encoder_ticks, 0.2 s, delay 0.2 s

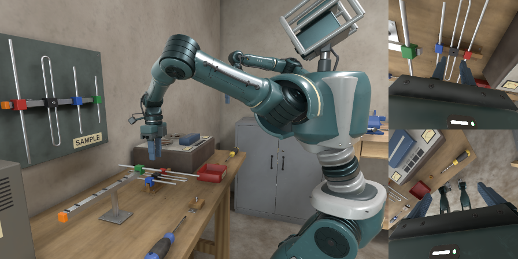R joints 121 24 -97 85 -62 98 -118, 458 -85 305, 0 0 -100, 0 -100 0, 110. L joints -42 125 25 96 115 -67 47, 455 397 123, 0 1 -100, 44 -90 -1, 33. Torso joints 378. Base. Camera -249 823 366, 74 -65 -18, -67 -75 -2
3425,2319,945,3017,1340,3165,701,110,1575,3475,2328,3138,3359,1282,2578,33,378,0,0,2048

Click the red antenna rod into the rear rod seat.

3425,2319,945,3017,1340,3165,701,110,1475,3551,2366,3124,3372,1359,2633,33,378,0,0,2048
